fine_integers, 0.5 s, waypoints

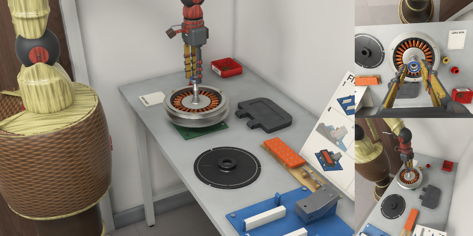R 519 44 195, 0 0 -100, -19 98 0, 40. Base. Camera 192 -1284 874, 16 83 -53, 97 -22 -5
51866,4378,19497,3012,-31247,65,3988,0,0,0

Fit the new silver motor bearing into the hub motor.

52113,4342,18143,3002,-31240,51,3081,12,20,1
